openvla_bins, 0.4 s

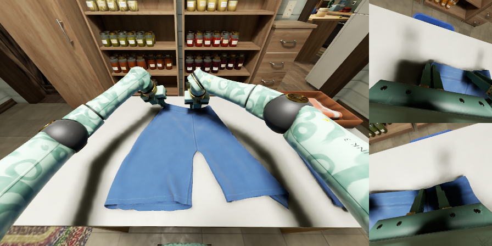R 57 -80 656, 1 37 93, 100 1 -1, 28. L -114 -101 654, 28 34 90, 96 -10 -26, 3. Base. Head 0 46. Camera 432, 0 -70 -72

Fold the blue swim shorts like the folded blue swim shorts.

123 128 128 127 127 129 29 128 128 128 128 128 128 0 128 128 128 128 128
